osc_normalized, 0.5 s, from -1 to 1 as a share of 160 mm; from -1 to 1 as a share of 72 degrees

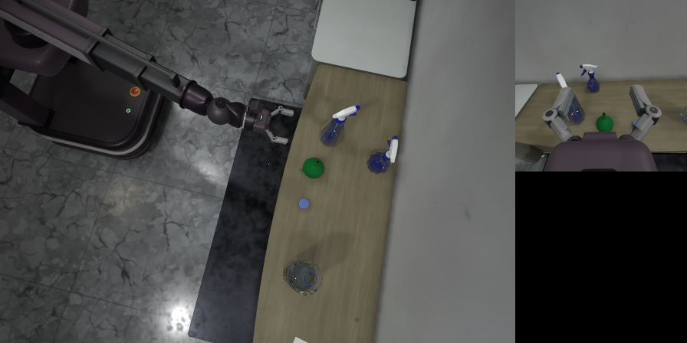R 935 -194 331, 100 1 -7, 1 -100 0, 70. Camera 925 -548 1177, -6 25 -97, 97 23 0

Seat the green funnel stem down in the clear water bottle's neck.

[0.004, 0.000, -0.199, 0.000, 0.000, 0.000, -1.00]
